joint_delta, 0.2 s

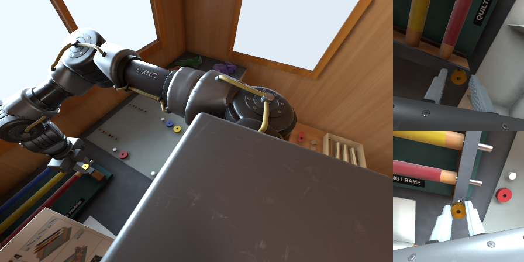R joints 95 7 -116 76 -66 10 -42, 581 -103 146, 0 0 -100, 36 -93 0, 23. L joints 98 20 -126 78 -59 14 66, 601 236 142, 0 1 -100, -99 -11 0, 39. Torso joints 865. Base. Head -64 53. Camera 83 -67 703, 26 -55 -80, -90 -44 0

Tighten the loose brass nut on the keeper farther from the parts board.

R499500499497502499498477 L489498499496506492499500 B500500500
